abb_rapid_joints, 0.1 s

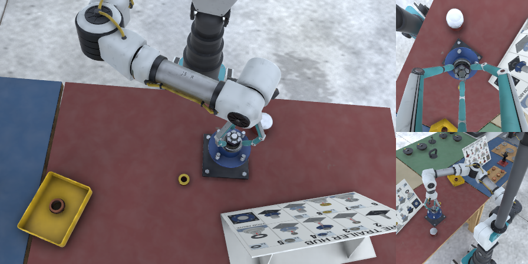R joints 104 6 -88 80 -82 95 -120, 493 141 153, 0 0 -100, 97 25 0, 50, tips 0 -31 200, 28 16 200, -27 16 199. Torso joints 286. Base. Camera 942 42 1116, -42 0 -91, -19 98 9
MoveAbsJ [103.9,5.7,-87.8,79.8,-82.0,94.6,-119.6], vmax, fine, tool0;
g_MoveTo 50.4;
Set_thumb [0.0,-31.3,199.6];
Set_index [27.5,15.9,199.6];
Set_middle [-27.1,16.3,199.4];
Set_torso [286.0];
Set_base [0.0,0.0,0.0];

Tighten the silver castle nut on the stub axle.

MoveAbsJ [103.1,5.6,-87.0,79.7,-82.8,95.2,-146.0], vmax, fine, tool0;
g_MoveTo 35.2;
Set_thumb [0.0,-21.3,199.6];
Set_index [18.5,10.9,199.6];
Set_middle [-19.1,11.3,199.4];
Set_torso [286.9];
Set_base [0.0,-0.1,0.0];
